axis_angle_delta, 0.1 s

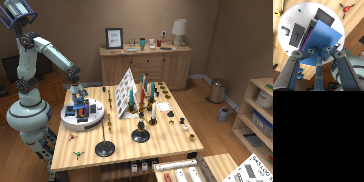R 373 -163 192, -1 0 -100, -100 2 1, 17, tips 0 -13 146, 15 11 149, -15 11 149. Base. Camera 560 -1471 1080, 17 83 -53, 98 -19 2

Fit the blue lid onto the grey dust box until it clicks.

position: -1.2 0.6 -1.1; rotation: -0.01 1.00 0.00 1.1; gripper: 0.2; thumb: 0.0 0.7 -0.4; index: -0.1 -0.5 -0.1; middle: 0.1 -0.4 -0.1
